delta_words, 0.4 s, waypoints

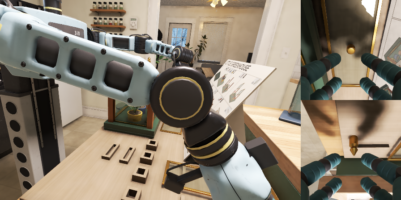R 175 218 154, 62 77 -15, 23 0 97, 25, tips 19 -20 131, 19 21 131, -19 21 131, -19 -21 131. L 117 228 616, -6 97 -25, 97 0 -23, 25, tips 19 21 131, 19 -21 131, -19 -20 131, -19 20 131. Base. Camera 295, 2 30 95, 100 -7 0

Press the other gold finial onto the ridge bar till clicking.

R right 13 down 19 away 2 tipaway 0t500500500i500500500m500499499r500500500 L right 0 open 1t500500500i500500500m500499500r500500501 B500500500
